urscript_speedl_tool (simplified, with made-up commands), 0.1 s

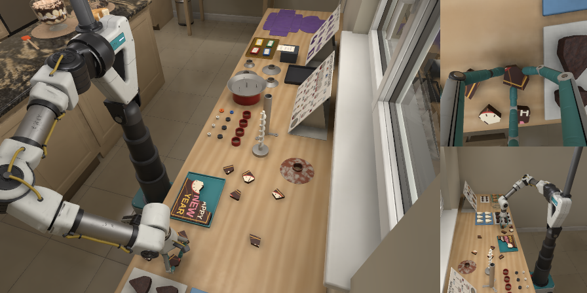R -218 985 390, 0 100 0, -83 0 -56, 38, tips 0 -25 200, 22 12 200, -23 13 200. Base. Camera 1002, -4 72 69, 100 5 0

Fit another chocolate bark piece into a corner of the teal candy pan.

speedl(in_tool([-0.009, -0.006, -0.082, 0.00, -0.01, 0.04]), a=5)
rq_move(223)
set_thumb([0.000, 0.027, -0.017])
set_index([-0.036, -0.021, -0.008])
set_middle([0.032, -0.016, -0.008])
set_base([0.000, 0.000, 0.00])
